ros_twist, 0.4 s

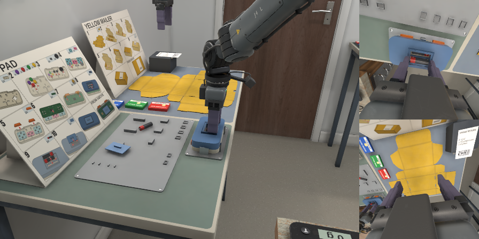R 370 -268 257, 0 0 -100, 0 -100 0, 94. L 97 172 59, 1 0 -100, 0 -100 0, 52. Base. Camera 9 964 470, 21 -87 -45, -97 -24 0

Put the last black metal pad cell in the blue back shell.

right_twist: {linear: {x: 0.000, y: 0.000, z: 0.000}, angular: {x: 0.00, y: 0.00, z: 0.00}}
right_gripper: {position: 0.094}
left_twist: {linear: {x: 0.000, y: -0.002, z: 0.013}, angular: {x: 0.00, y: 0.00, z: 0.00}}
left_gripper: {position: 0.052}
cmd_vel: {linear: {x: 0.000, y: 0.000}, angular: {z: 0.000}}
